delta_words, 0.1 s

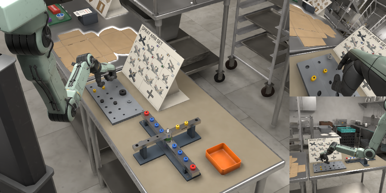R -253 1191 1627, 5 100 5, 56 -7 82, 9, tips 22 36 128, 23 76 130, 8 52 89, -13 49 80. Base. Camera 1265, -3 62 78, 100 4 0

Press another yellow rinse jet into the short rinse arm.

R left 12 down 10 away 13 tipaway 1 ccw 1 close 1t500501500i500500500m500500499r500500500 B500500500
